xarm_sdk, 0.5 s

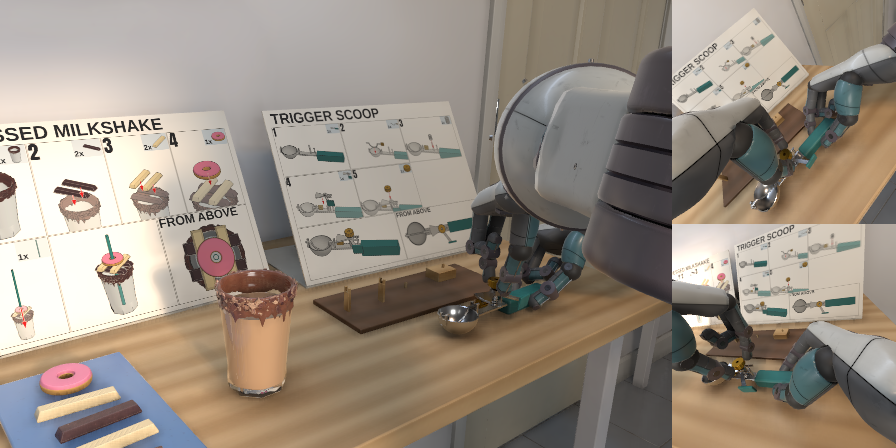R 679 133 18, 9 69 -71, 99 -13 0, 9, tips 24 37 153, 25 78 155, 9 55 78. L 685 215 65, 4 -1 -100, -90 44 -5, 10, tips 23 -37 153, 24 -80 155, 9 -56 87. Camera 223 967 396, 70 -66 -29, -68 -73 2
right.set_servo_cartesian([679.2, 132.7, 18.0, -179.9, -44.5, 82.4])
right.set_gripper_position(66)
right.move_thumb(23.9, 36.9, 153.0)
right.move_index(24.6, 77.5, 155.2)
right.move_middle(9.2, 55.4, 78.3)
left.set_servo_cartesian([685.1, 214.8, 64.5, -177.3, 0.3, -115.8])
left.set_gripper_position(72)
left.move_thumb(22.8, -37.3, 153.0)
left.move_index(23.7, -79.8, 155.3)
left.move_middle(8.9, -55.7, 86.7)

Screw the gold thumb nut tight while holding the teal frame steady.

right.set_servo_cartesian([679.2, 133.2, 9.3, -179.3, -44.1, 82.0])
right.set_gripper_position(0)
right.move_thumb(20.9, 48.9, 150.0)
right.move_index(25.3, 64.5, 150.9)
right.move_middle(9.2, 54.7, 78.9)
left.set_servo_cartesian([686.1, 214.9, 63.7, -177.4, 0.3, -115.8])
left.set_gripper_position(0)
left.move_thumb(18.9, -48.6, 151.0)
left.move_index(27.2, -67.7, 152.6)
left.move_middle(8.9, -55.8, 86.4)
